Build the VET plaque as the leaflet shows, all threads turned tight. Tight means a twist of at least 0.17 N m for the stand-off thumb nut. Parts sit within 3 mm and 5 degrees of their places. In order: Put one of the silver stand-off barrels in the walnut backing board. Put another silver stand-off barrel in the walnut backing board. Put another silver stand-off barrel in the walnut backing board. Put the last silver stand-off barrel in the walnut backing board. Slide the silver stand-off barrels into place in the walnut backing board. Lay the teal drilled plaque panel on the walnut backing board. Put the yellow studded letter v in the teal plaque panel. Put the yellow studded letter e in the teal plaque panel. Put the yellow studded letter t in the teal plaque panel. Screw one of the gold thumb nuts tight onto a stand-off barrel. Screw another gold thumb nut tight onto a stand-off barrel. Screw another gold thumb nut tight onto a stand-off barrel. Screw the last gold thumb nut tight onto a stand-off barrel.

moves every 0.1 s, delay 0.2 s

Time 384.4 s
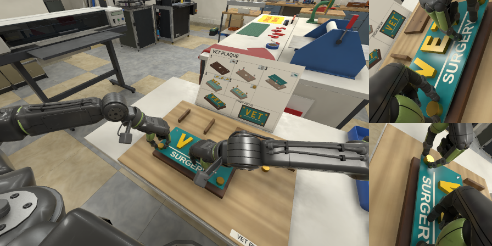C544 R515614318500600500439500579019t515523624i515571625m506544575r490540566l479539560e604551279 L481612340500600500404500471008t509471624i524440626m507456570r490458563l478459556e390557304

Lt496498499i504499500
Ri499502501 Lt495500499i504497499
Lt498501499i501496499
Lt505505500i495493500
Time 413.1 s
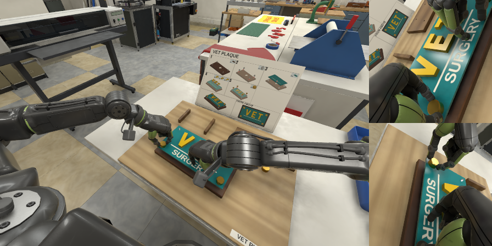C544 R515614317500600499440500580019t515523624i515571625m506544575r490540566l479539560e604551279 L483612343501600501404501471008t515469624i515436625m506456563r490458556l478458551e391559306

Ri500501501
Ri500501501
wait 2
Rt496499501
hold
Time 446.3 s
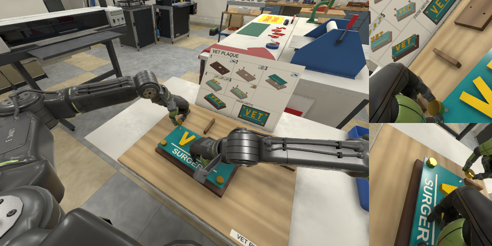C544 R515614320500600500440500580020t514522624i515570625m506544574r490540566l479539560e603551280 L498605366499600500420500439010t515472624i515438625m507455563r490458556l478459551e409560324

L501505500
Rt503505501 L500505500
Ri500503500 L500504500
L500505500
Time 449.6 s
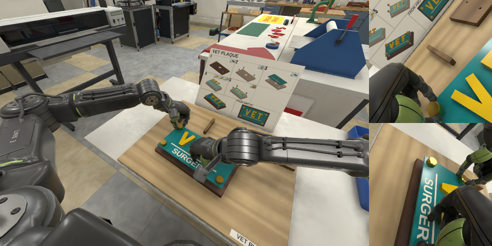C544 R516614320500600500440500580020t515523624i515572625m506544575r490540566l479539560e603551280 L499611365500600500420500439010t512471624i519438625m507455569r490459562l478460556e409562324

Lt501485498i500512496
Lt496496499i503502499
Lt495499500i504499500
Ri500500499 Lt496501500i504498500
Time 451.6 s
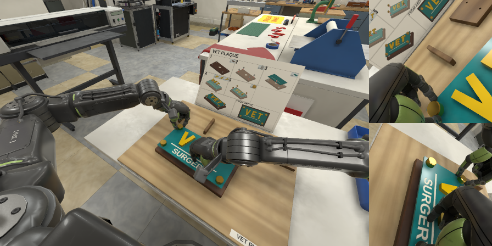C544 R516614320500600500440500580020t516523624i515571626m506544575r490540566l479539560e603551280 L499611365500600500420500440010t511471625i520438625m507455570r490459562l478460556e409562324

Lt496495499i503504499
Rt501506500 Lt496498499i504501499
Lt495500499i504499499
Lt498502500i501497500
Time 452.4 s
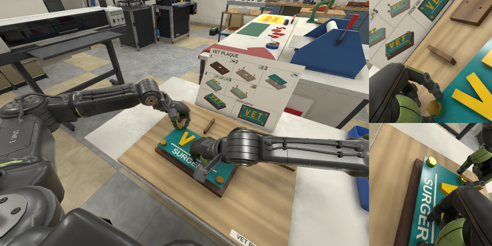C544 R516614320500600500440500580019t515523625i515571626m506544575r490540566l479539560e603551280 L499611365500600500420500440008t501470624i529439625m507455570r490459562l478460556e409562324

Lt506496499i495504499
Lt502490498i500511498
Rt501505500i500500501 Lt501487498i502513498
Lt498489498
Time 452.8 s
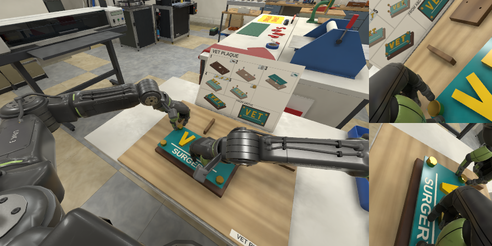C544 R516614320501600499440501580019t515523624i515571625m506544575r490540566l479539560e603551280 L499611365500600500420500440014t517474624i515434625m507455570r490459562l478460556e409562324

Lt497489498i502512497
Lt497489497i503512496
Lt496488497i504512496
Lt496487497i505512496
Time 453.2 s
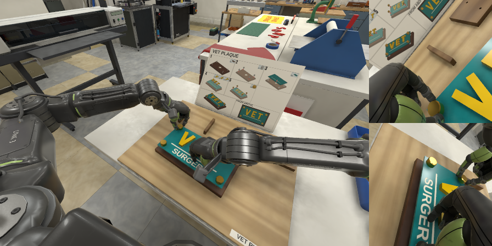C544 R516614320501600500440500580019t515523625i515571625m506544574r490540566l479539560e603551280 L499611365500600500420500440011t516471625i516437626m507455570r490459562l478460556e409562324

Lt496486498i504513497
Rt501505499 Lt497485498i503513497
Ri501500500 Lt499485498i501513497
Lt501485498i500513496
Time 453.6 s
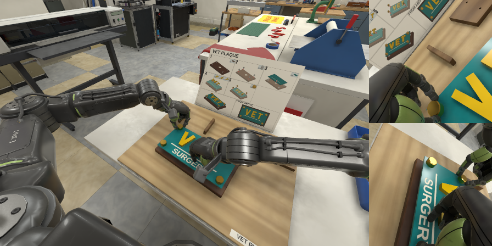C544 R515614320500600500440500580019t515523625i515571625m506544574r490540566l479539560e603551280 L499611365500600500420500440009t509471625i522439625m507455570r490459562l478460556e409562324

Lt497497499i503502499
Lt496500499i504499499
Lt497501500i503497500
Lt501504500i498495500
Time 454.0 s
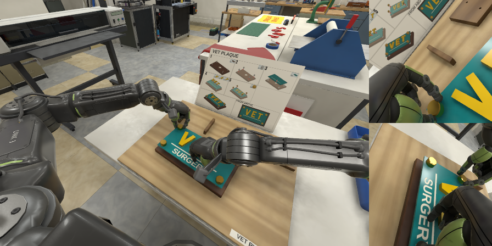C544 R516614320500600500440500580020t515523624i515571625m506544574r490540566l479539560e603551280 L499611365500600500420500440003t503467625i528443625m507455570r490459562l478460556e409562324

Rt501506500i500500501 Lt508507500i491493500
Lt514507500i486493500
Lt514505500i488496500
Lt509499500i493502500
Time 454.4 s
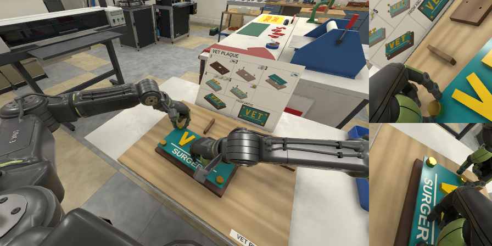C544 R516614320500600500440500580020t515522624i515571625m506544574r490540566l479539560e603551280 L499611365500600500420500440010t504471625i527437625m507455570r490459562l478460556e409562324

Ri500501500 Lt504492499i499509499
Lt501487498i501513498
Lt498488497i502512497
hold
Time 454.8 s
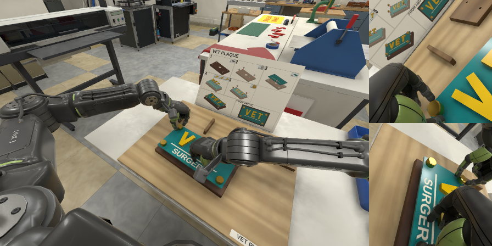C544 R516614320500600500440500580020t515522624i515570626m506544574r490540566l479539560e603551280 L499611365500600500420500440013t517473625i515435625m507455570r490459562l478460556e409562324

Lt497489497
Lt496488497i503512496
Ri500501500 Lt495488497i504512496
Rt500506500 Lt495486498i505513497
Lt496485498i504513497
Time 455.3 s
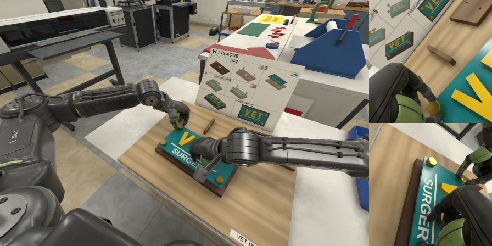C544 R516614320500600500440500580020t515523624i515571625m506544575r490540566l479539560e603551280 L499611365500600500420500440011t515471624i517437625m507455570r490459562l478460556e409562324

Lt498485498i503513497
Lt500485497i501513496
Lt496496499i503504499
Lt495499499i503500499
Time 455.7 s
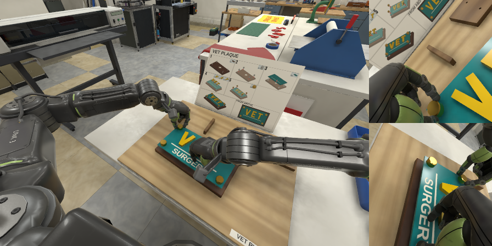C544 R516614320501600500440501580019t515523625i515571625m506544575r490540566l479539560e603551280 L499611365500600500420500440007t506469625i525440626m507455570r490459562l478460556e409562324

Rt501505499 Lt496500500i504498500
Lt499502500i501497500
Ri500500501 Lt506506500i495494500
Ri500500501 Lt513507500i488493500
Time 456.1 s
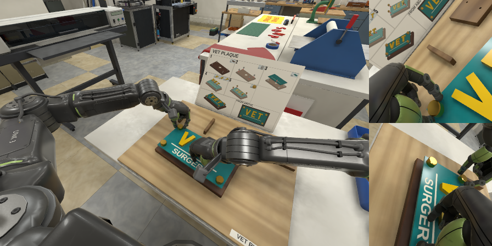C544 R516614320501600500440501580019t515523625i515571625m506544575r490540566l479539560e603551280 L499611365500600500420500440005t501468624i530441625m507455570r490459562l478460556e409562324

Lt515506500i486495500
Lt511501500i490499500
Lt505495499i496506499
Lt502489498i501511498
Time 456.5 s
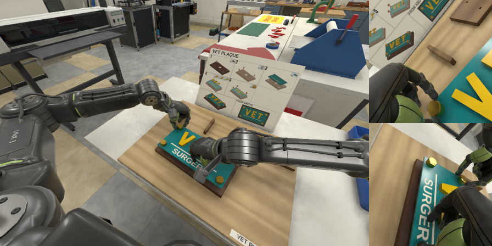C544 R515614320500600501440500580020t515522624i515570626m506544574r490540566l479539560e603551280 L499611365500600500420500440015t512474625i520434625m507455570r490459562l478460556e409562324

Lt501487498i502513498
Lt498489498i502512497
Rt502506500 Lt497489498
Lt496489497i503512496
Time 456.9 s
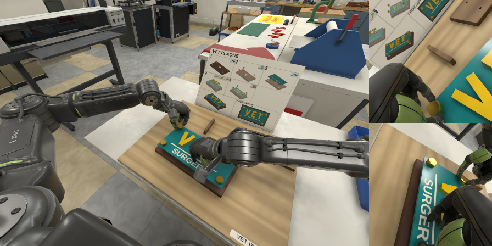C544 R515614320500600501440500580020t515522624i515570626m506544574r490540566l479539560e603551279 L499611365500600500420500440011t517472624i516436625m507455570r490459562l478460556e409562324

Lt496488497i504512496
Lt496487497i505512496
Lt496486497i504513496
Ri501501500 Lt497485498i503513497
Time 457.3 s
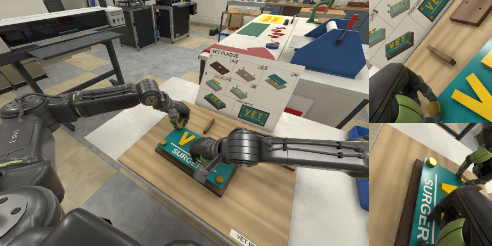C544 R515614320500600500440500580019t515523624i515571626m506544574r490540566l479539560e603551280 L499611365500600500420500440010t513471625i518437625m507455570r490459562l478460556e409562324

Lt498485498i501513497
Li499513497
Ri500501500 Lt496497499i503501499
Lt495500499i505498499
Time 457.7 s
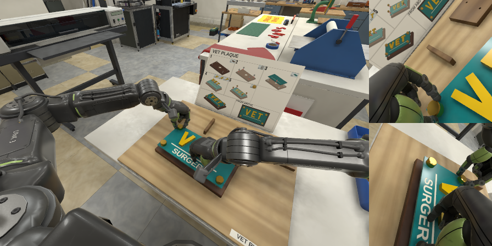C544 R516614320500600500440500580019t515523624i515571626m506544575r490540566l479539560e603551280 L499611365500600500420500440006t506469625i526441625m507455570r490459562l478460556e409562324

Lt497501500i503496500
Lt502504500i497494500
Lt510507500i490493500
Lt515507500i486494500
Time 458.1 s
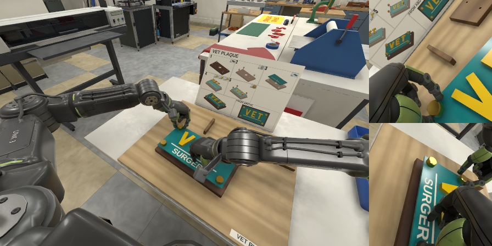C544 R516614320501600500440500580019t515523624i515571625m506544575r490540566l479539560e603551280 L499611366500600500420500440005t500468624i531441625m507455570r490459562l478460556e409562324

Ri499500500 Lt513503500i489498500
Lt508497499i495503499
Lt503491498i499509498
Lt501487498i501513498
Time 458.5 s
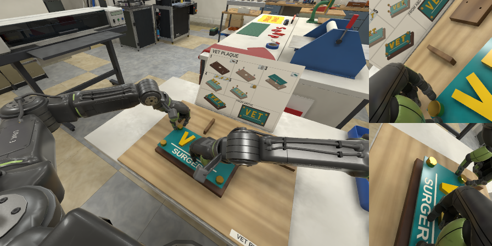C544 R516614320501600500440500580019t515523624i515571625m506544575r490540566l479539560e603551280 L499611365500600500420500440016t514475625i517433625m507455570r490459562l478460556e409562324

Rt502505499 Lt498489498
Lt497489498i502512497
Lt497489497i503512496
Rt502505500 Lt496488497i504512496
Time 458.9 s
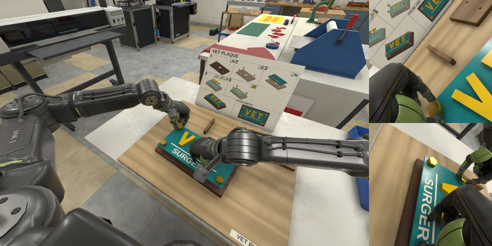C544 R515614320501600500440501580019t515523624i515571625m506544575r490540566l479539560e603551280 L499611365500600500420500440011t517471625i515437625m507455570r490459562l478460556e409562324

Ri501500500 Lt496487497i505512496
Lt496486498i505513497
Lt497485498i504513497
Ri500499501 Lt498485498i502513497
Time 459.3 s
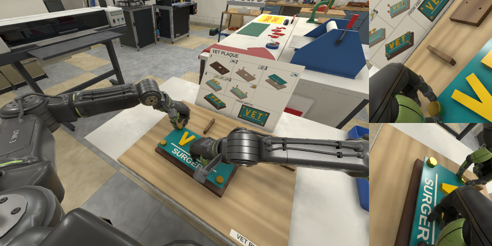C544 R515614320500600500440500580020t515523624i515571625m506544575r490540566l479539560e603551280 L499611365500600500420500440010t512471625i519438625m507455570r490459562l478460556e409562324

Lt500485497i500513496
Lt496496499i502503499
Lt495499500i503499500
Lt496501500i503498500
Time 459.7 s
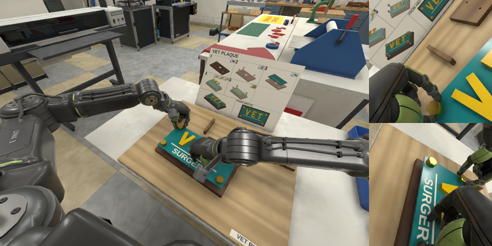C544 R515614320500600500440500580020t515523624i515570625m506544575r490540566l479539560e603551280 L499611365500600500420500440005t505468625i527442625m507455570r490459562l478460556e409562324

Lt500503500i499496500
Lt508507500i493493500
Ri500501500 Lt514507500i487493500
Lt515505500i487495500
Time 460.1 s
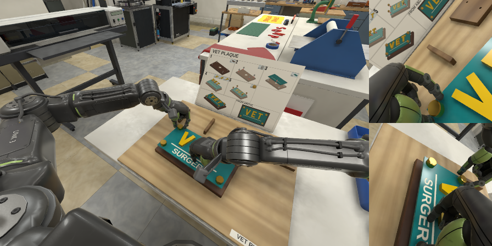C544 R515614320500600500440500580020t515522624i515570626m506544575r490540566l479539560e603551280 L499611365500600500420500440006t500468625i530440625m507455570r490459562l478460556e409562324

Lt510500499i492501499
Lt504493499i497507499
Lt501488498i501512498
Lt498488498i502513498
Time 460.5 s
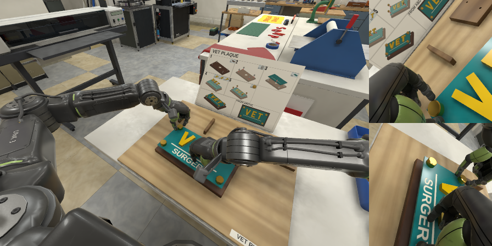C544 R515614320500600500440500580020t515523624i515571625m506544575r490540566l479539560e603551280 L499611365500600500420500440015t516474625i516433625m507455570r490459562l478460556e409562324

Li502512497
Rt502506500 Lt497489497
Lt496489497i503512496
Lt496488497i505512496
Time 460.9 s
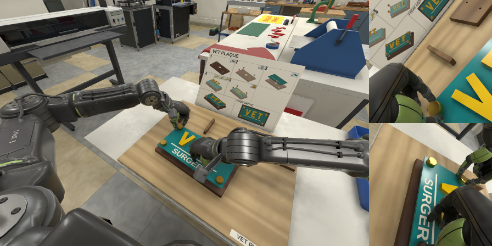C544 R515614320500600500440500580020t515523624i515571625m506544575r490540566l479539560e603551280 L499611365500600500420500440011t516471625i515437626m507455570r490459562l478460556e409562324

Lt495487497i505513496
Lt496486497i505513496
Lt497485498i503513497
Lt499485498i501513496
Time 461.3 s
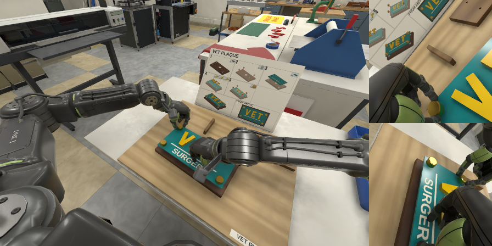C544 R515614320500600500440500580019t515523625i515571625m506544575r490540566l479539560e603551280 L499611365500600500420500440010t510471625i521438625m507455570r490459562l478460556e409562324

Lt496495500i502503500
Lt496498500i503501500
Rt502505499 Lt495500500i504499500
Lt499502499i502498499
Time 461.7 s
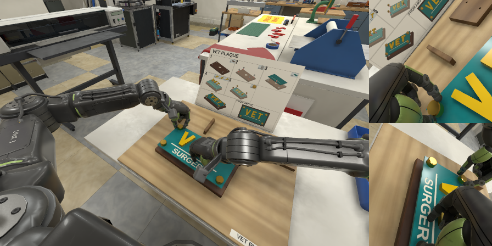C544 R516614320501600500440500580019t515523625i515571625m506544575r490540566l479539560e603551280 L499611365500600500420500440005t503468625i528441625m507455570r490459562l478460556e409562324

Lt505506500i496494500
Lt512508500i489492500
Lt515506500i485494500
Lt512502500i490499500
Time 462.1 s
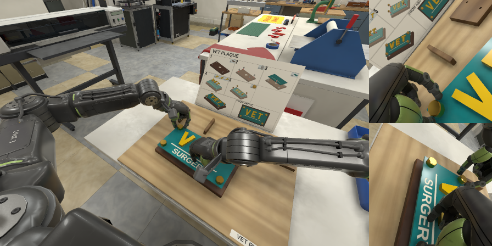C544 R515614320500600500440500580020t515522624i515571625m506544575r490540566l479539560e603551280 L499611365500600500420500440010t503471625i528437625m507455570r490459562l478460556e409562324

Ri499501500 Lt507496499i496505499
Lt502490498i500511498
Lt500487497i501513497
Rt502505500 Lt498489498
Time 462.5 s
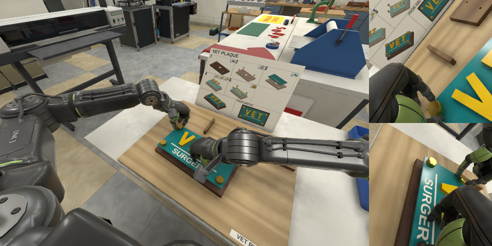C544 R515614320500600500440500580020t515523624i515571625m506544575r490540566l479539560e603551280 L499611365500600500420500440013t517473624i516435625m507455570r490459562l478460556e409562324

Lt497489498i502511497
Lt496489498i503512497
Lt496488497i505512496
Ri500500501 Lt495487497i505513496
Lt496486497i505513496
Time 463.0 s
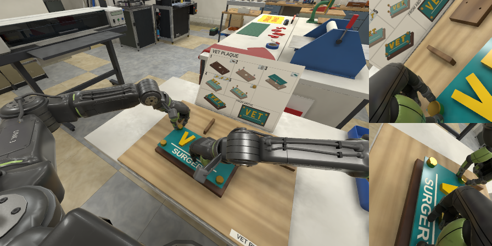C544 R515614320500600500440500580020t515523624i515571625m506544575r490540566l479539560e603551280 L499611365500600500420500440011t515471625i517437625m507455570r490459562l478460556e409562324

Lt497485498i503513497
Lt499485498i502513497
Rt503506500 Li499512497
Lt496497500i502501500
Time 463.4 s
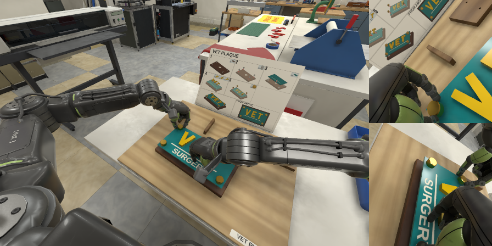C544 R515614320500600501440500580020t515523624i515570626m506544574r490540566l479539560e603551280 L499611365500600500420500440006t507469625i525441625m507455570r490459562l478460556e409562324

Lt495500500i504498500
Rt503505500 Lt496501499
Ri501501500 Lt501504499i499495499
Lt509507500i492493500
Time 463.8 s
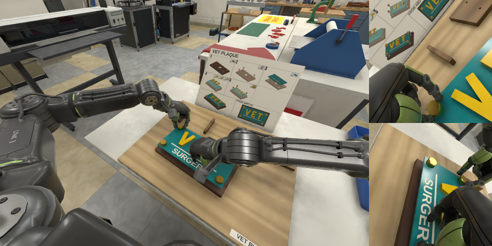C544 R515614320500600500440500580019t515523624i515571626m506544574r490540566l479539560e603551280 L499611365500600500420500440005t501468625i530441625m507455570r490459562l478460556e409562324

Lt515507500i486493500
Ri500501500 Lt514504500i487496500
Lt509498499i493502499
Lt503492499i498508499
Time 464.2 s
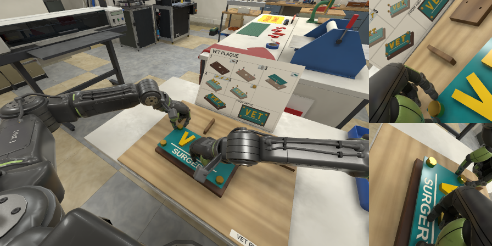C544 R516614320500600500440500580019t515523625i516571625m506544575r490540566l479539560e603551280 L499611365500600500420500440015t512474625i520434625m507455570r490459562l478460556e409562324

Lt501488498i502512498
Ri499501500 Lt498489498i502512498
Rt502505500 Lt497489498
Li502512497
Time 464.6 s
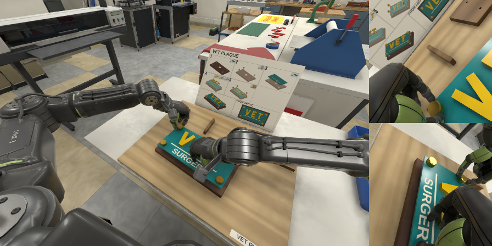C544 R516614320501600500440501580019t515523625i515571625m506544575r490540566l479539560e603551280 L499611365500600500420500440011t517472624i516437625m507455570r490459562l478460556e409562324

Lt496488497i503512496
Lt496487497i505512496
Lt495486497i505513496
Ri500500501 Lt496485498i504513497
Lt498485498i502513497
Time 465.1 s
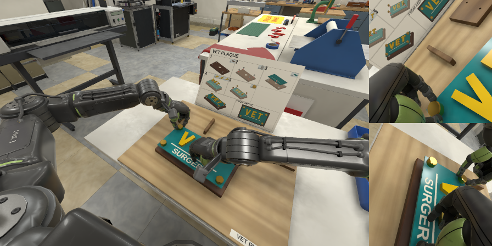C544 R515614320501600500440501580019t515523625i515571625m506544575r490540566l479539560e603551280 L499611365500600500420500440010t513471625i519437625m507455570r490459562l478460556e409562324

Rt503504500 Lt500485498i500513497
Lt497496499i502503499
Lt496499499i503500499
Ri500500499 Lt496501499i504498499
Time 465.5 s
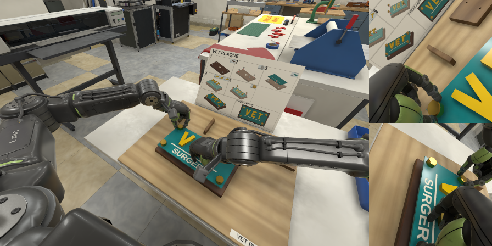C544 R516614320500600500440500580019t515523625i515571626m506544574r490540566l479539560e603551280 L499611365500600500420500440005t505468625i527442626m507455570r490459562l478460556e409562324

Lt499502500i501496500
Rt503504499 Lt506506500i495494500
Lt513507500i488493500
Lt515506500i486495500
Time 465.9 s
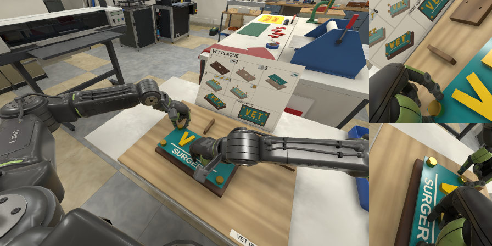C544 R516614320501600500440501580019t515523625i515571625m506544575r490540566l479539560e603551280 L499611365500600500420500440006t500468624i531440625m507455570r490459562l478460556e409562324

Ri500501501 Lt511501500i490499500
Rt502504500 Lt505495499i496506499
Lt501489498i500512498
Lt500487498i501513498
